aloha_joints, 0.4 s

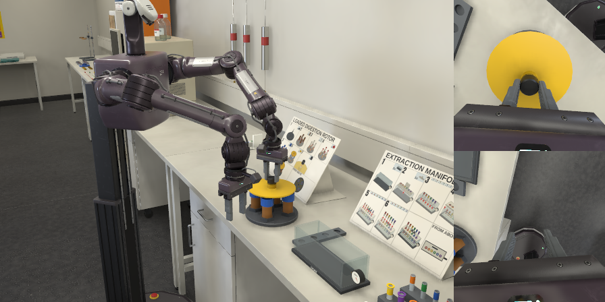R joints 102 41 -125 78 -65 14 -31, 556 -307 170, 0 0 -100, -37 -93 0, 53. L joints 98 0 -128 61 -59 25 -131, 583 38 159, 0 0 -100, -96 27 0, 33. Torso joints 930. Base. Camera 981 -1512 810, -33 89 -32, 94 34 -2
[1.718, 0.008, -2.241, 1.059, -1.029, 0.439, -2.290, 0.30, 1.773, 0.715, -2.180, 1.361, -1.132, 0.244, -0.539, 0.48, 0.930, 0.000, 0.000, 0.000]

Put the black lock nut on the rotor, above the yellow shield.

[1.743, -0.007, -2.293, 1.080, -0.978, 0.473, -2.533, 0.00, 1.776, 0.715, -2.179, 1.362, -1.136, 0.246, -0.540, 0.48, 0.928, 0.000, 0.000, 0.000]
